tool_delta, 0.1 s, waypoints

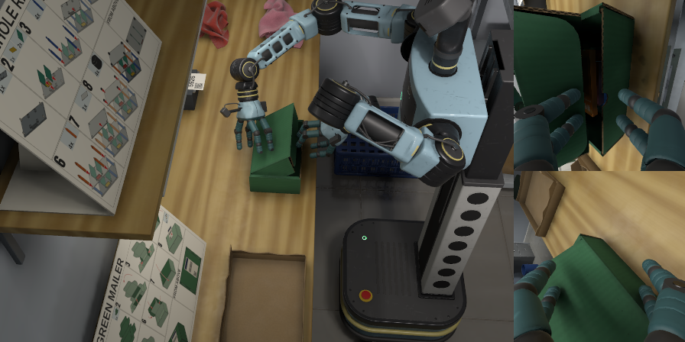R -50 1335 1154, 10 77 -63, -52 58 63, 104, tips 19 -60 131, 19 60 131, -19 60 131, -19 -60 131. L 102 1342 1160, -72 69 8, 69 72 -8, 45, tips 19 30 131, 19 -30 131, -19 -29 131, -19 30 131. Base. Camera 2235, -3 78 62, 100 3 0

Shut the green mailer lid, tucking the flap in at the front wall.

R493499501500500488501t500501500i500500500m500500500r500500501 L500510511500500500501t500500499i500500500m500495500r500500500 B500500500
